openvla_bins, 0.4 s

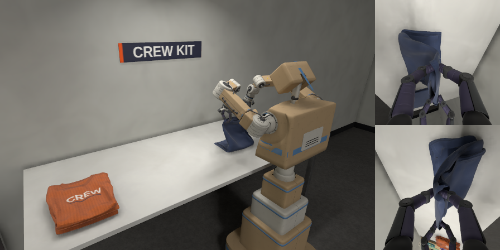R 396 -61 1794, -32 82 46, 49 57 -66, 2, tips 0 -11 145, 0 8 144. L 280 -34 1720, -1 74 67, -59 -55 60, 2, tips 0 7 144, 0 -12 145. Base. Camera 1633, 1 -93 -37

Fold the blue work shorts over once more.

108 140 166 136 127 134 1 128 128 128 128 128 128 108 140 166 136 124 132 0 128 128 128 128 128 128 128 128 128
